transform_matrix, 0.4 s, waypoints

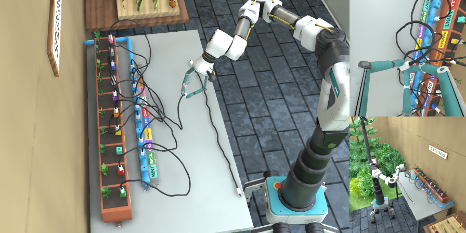R 595 -166 1002, 46 17 -87, 88 -21 42, 9, tips 0 -14 198, -5 6 193, -10 3 197. Base. Camera 643 979 2294, 0 -62 -78, -100 1 0
matrix: 0.117 0.882 0.456 0.595 0.963 -0.213 0.166 -0.166 0.244 0.420 -0.874 1.002; gripper: 0.009; thumb: 0.000 -0.014 0.198; index: -0.005 0.006 0.193; middle: -0.010 0.003 0.197
base: 0.000 0.000 0.000

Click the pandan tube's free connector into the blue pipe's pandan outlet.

matrix: 0.201 0.692 0.694 0.682 0.810 -0.516 0.279 -0.114 0.551 0.506 -0.664 0.989; gripper: 0.042; thumb: 0.000 0.016 0.186; index: -0.028 -0.016 0.176; middle: 0.030 -0.018 0.173
